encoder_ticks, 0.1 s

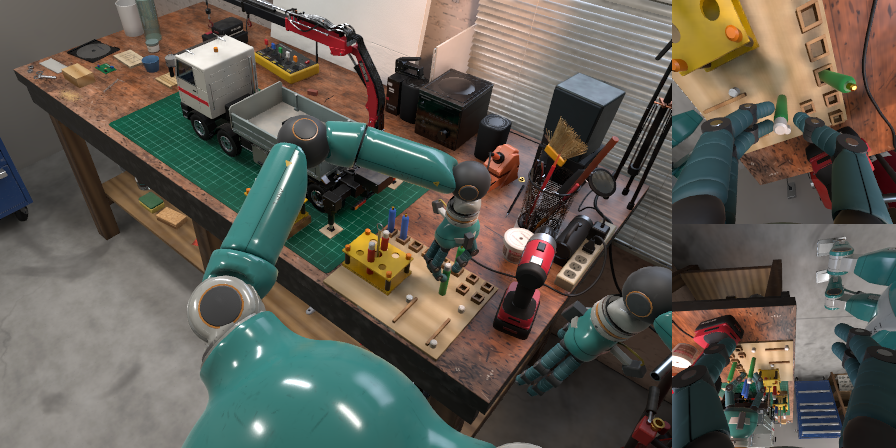R joints 118 100 -62 134 124 -78 -108, 360 -191 989, 4 33 -94, -99 12 0, 110, tips 0 -64 146, 12 63 147, -12 63 147. L joints 137 48 -98 93 -68 78 35, 516 46 905, 0 1 -100, 84 -54 -1, 20, tips 0 19 145, 12 -18 147, -12 -18 147. Torso joints 367. Base. Camera -227 -184 1735, 60 41 -69, 57 -82 0
3389,3184,1344,3572,3458,1160,814,110,0,-64,146,12,63,147,-12,63,147,3606,2597,932,3105,1279,2935,2451,20,0,19,145,12,-18,147,-12,-18,147,367,0,0,2048

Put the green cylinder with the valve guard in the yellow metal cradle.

3389,3184,1344,3572,3458,1160,814,110,0,-64,146,12,63,147,-12,63,147,3606,2597,932,3106,1278,2935,2451,10,0,14,145,12,-13,147,-12,-12,147,367,0,0,2048
